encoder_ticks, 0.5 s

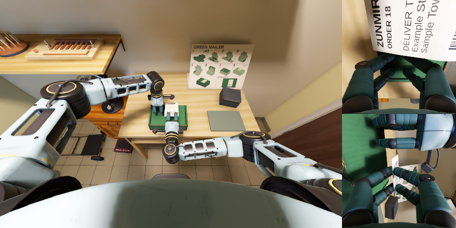R joints 40 19 -100 105 -40 -94 100, 447 -6 1003, 98 -2 -21, 21 0 98, 0, tips 18 -14 129, 19 -2 125, -19 -1 125, -19 -12 128. L joints 77 19 -100 74 81 -73 56, 516 73 950, 1 0 -100, -100 1 -1, 15, tips 19 16 131, 19 -15 131, -19 -15 131, -19 16 131. Torso joints 839. Base. Head 0 58. Camera 122 0 1524, 53 0 -85, 0 -100 0
2504,2266,913,3248,1590,979,3182,0,18,-14,129,19,-2,125,-19,-1,125,-19,-12,128,2924,2266,914,2886,2973,1216,2688,15,19,16,131,19,-15,131,-19,-15,131,-19,16,131,839,0,0,2048,2049,2707

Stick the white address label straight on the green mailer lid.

2511,2281,990,3296,1795,1009,3105,0,18,-7,126,19,-12,119,-19,-9,120,-19,0,123,2963,2273,914,2911,3004,1189,2698,15,19,16,131,19,-16,131,-19,-15,131,-19,16,131,838,0,0,2048,2049,2707
